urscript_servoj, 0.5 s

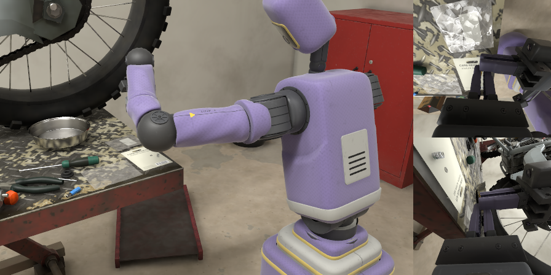R joints 77 -18 -82 68 -127 5 -85, 360 332 33, 13 99 0, 0 0 100, 5. L joints 84 81 -43 106 93 -115 16, 344 340 43, 0 0 -100, -14 -99 0, 5. Torso joints 105. Camera -538 761 447, 75 -52 -39, -56 -83 2
servoj([1.3500, -0.3146, -1.4238, 1.1883, -2.2178, 0.0785, -1.4848]) # right
rq_move(237) # right
servoj([1.4683, 1.4062, -0.7534, 1.8444, 1.6260, -2.0095, 0.2824]) # left
rq_move(238) # left
set_torso([0.105])

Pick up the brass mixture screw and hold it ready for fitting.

servoj([1.3492, -0.3143, -1.4231, 1.1887, -2.2158, 0.0762, -1.4832]) # right
rq_move(238) # right
servoj([1.4659, 1.4063, -0.7549, 1.8462, 1.6266, -2.0067, 0.2840]) # left
rq_move(208) # left
